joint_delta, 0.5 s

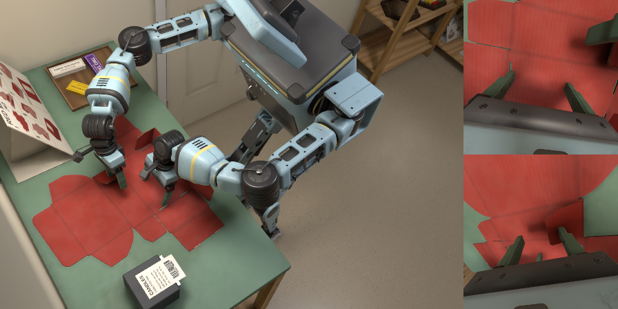R joints 108 21 -91 64 -81 72 -141, 619 -97 867, -1 29 -96, 3 -96 -29, 70. L joints 111 9 -103 87 -109 74 -98, 534 -11 837, 26 0 -96, -1 -100 0, 100. Torso joints 415. Base. Camera 934 648 2128, -43 -39 -81, -77 63 11

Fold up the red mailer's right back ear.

R481491502483499483486499 L495491492485498504498501
